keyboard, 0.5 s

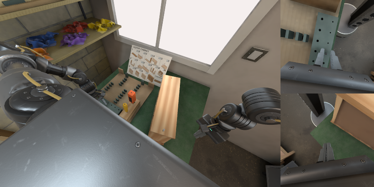R 293 519 98, -22 97 -12, -47 0 88, 0. L -296 677 356, 26 95 -17, -53 0 -85, 21. Base. Head 34 55. Camera 763, 0 82 57, 100 0 0

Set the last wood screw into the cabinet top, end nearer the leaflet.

R> z5 L> a5 f20 w4
